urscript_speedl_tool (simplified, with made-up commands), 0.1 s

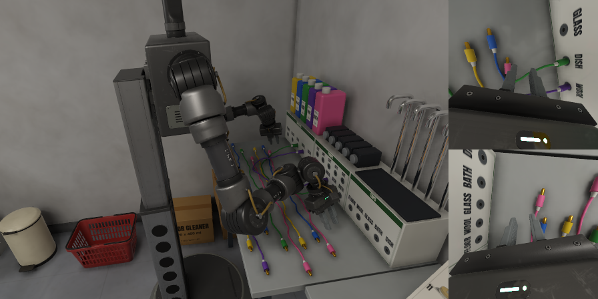R 326 668 697, 35 91 -23, -83 18 -53, 26. L 239 667 1336, 28 91 31, 93 -18 -31, 26. Base. Camera 745, -3 46 89, 100 6 0

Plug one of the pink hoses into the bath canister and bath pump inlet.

right: speedl(in_tool([0.076, 0.079, 0.056, -0.38, 0.15, 0.83]), a=5)
right: rq_move(194)
left: speedl(in_tool([-0.018, -0.048, 0.024, 0.32, 0.13, -0.80]), a=5)
left: rq_move(194)
set_base([0.000, 0.000, 0.00])
